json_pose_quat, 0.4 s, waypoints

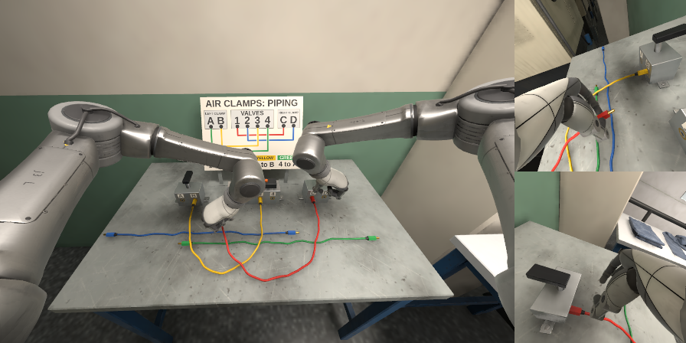R 597 -263 106, 22 -1 -98, -17 -98 -2, 14, tips 16 29 122, 18 72 124, 7 47 80, -11 44 71. L 503 110 71, 22 -5 -98, 32 -94 12, 0, tips 18 -39 121, 19 -62 122, 7 -48 67, -11 -46 60. Base. Camera 143 -2 579, 78 -2 -63, -2 -100 0
{"right": {"position": [0.597, -0.263, 0.106], "rotation": [0.002, -0.990, 0.087, -0.110], "gripper": 0.014, "thumb": [0.016, 0.029, 0.122], "index": [0.018, 0.072, 0.124], "middle": [0.007, 0.047, 0.080], "ring": [-0.011, 0.044, 0.071]}, "left": {"position": [0.503, 0.110, 0.071], "rotation": [0.043, 0.980, 0.167, 0.102], "gripper": 0.000, "thumb": [0.018, -0.039, 0.121], "index": [0.019, -0.062, 0.122], "middle": [0.007, -0.048, 0.067], "ring": [-0.011, -0.046, 0.060]}, "base": [0.000, 0.000, 0.000]}

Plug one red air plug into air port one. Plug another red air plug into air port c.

{"right": {"position": [0.538, -0.333, 0.122], "rotation": [0.013, -0.948, 0.266, -0.172], "thumb": [0.016, 0.030, 0.122], "index": [0.018, 0.073, 0.123], "middle": [0.007, 0.047, 0.079]}, "left": {"position": [0.525, 0.076, 0.051], "rotation": [0.001, 0.999, 0.038, 0.034], "thumb": [0.019, -0.064, 0.109], "index": [0.024, -0.039, 0.107], "middle": [0.007, -0.048, 0.068], "ring": [-0.011, -0.046, 0.061]}}
